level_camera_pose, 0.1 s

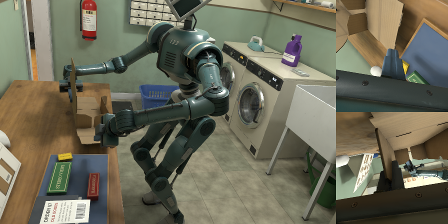R -388 597 1189, 35 34 -87, 93 2 38, 3. L -187 569 841, -53 69 49, 17 65 -74, 0. Base. Camera 1463, 6 45 89, 99 -14 0
R403649547535534413593502538003 L453642460447569549517565426000 B500500500

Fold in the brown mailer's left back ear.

R403649548536529411593502538000 L453652458446570547526567430000
